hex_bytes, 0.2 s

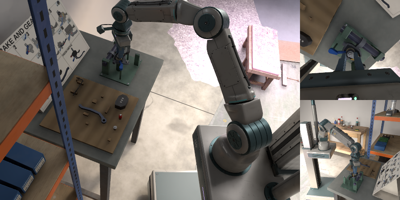R -10 894 892, 0 100 0, -37 0 93, 21. Base. Camera 1861, 11 80 58, 99 -14 0

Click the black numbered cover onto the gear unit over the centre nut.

7FE80179E800800800CF4800800800
